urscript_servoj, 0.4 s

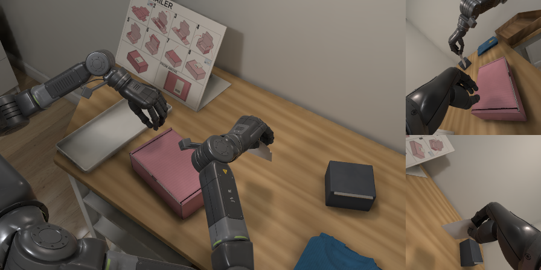R joints 56 47 -61 107 12 -57 43, 599 -212 204, 53 -18 -83, 83 32 46, 0, tips 15 39 124, 21 53 125, 4 52 125, -12 48 122, -28 50 109. L joints 40 27 -30 94 79 -72 -40, 489 68 154, 8 -30 -95, -25 92 -31, 8, tips 15 -36 125, 21 -58 126, 4 -58 125, -12 -59 121, -27 -61 109. Torso joints 332. Base. Camera -38 -626 1047, 49 46 -74, 68 -73 -1
servoj([0.9786, 0.8232, -1.0633, 1.8722, 0.2139, -1.0031, 0.7541]) # right
rq_move(255) # right
set_thumb([0.015, 0.039, 0.124]) # right
set_index([0.021, 0.053, 0.125]) # right
set_middle([0.004, 0.052, 0.125]) # right
set_ring([-0.012, 0.048, 0.122]) # right
set_little([-0.028, 0.050, 0.109]) # right
servoj([0.7024, 0.4752, -0.5284, 1.6462, 1.3858, -1.2621, -0.7057]) # left
rq_move(234) # left
set_thumb([0.015, -0.036, 0.125]) # left
set_index([0.021, -0.058, 0.126]) # left
set_middle([0.004, -0.058, 0.125]) # left
set_ring([-0.012, -0.059, 0.121]) # left
set_little([-0.027, -0.061, 0.109]) # left
set_torso([0.332])
set_base([0.000, 0.000, 0.0000])

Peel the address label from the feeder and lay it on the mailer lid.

servoj([0.8832, 0.5905, -1.1346, 1.9959, -0.1918, -1.3770, 0.9514]) # right
set_thumb([0.015, 0.040, 0.124]) # right
set_index([0.021, 0.051, 0.125]) # right
set_middle([0.004, 0.051, 0.124]) # right
set_ring([-0.012, 0.047, 0.122]) # right
set_little([-0.028, 0.049, 0.109]) # right
servoj([0.7012, 0.4751, -0.5283, 1.6453, 1.3860, -1.2610, -0.7073]) # left
set_thumb([0.015, -0.035, 0.125]) # left
set_base([0.000, 0.000, -0.0001])
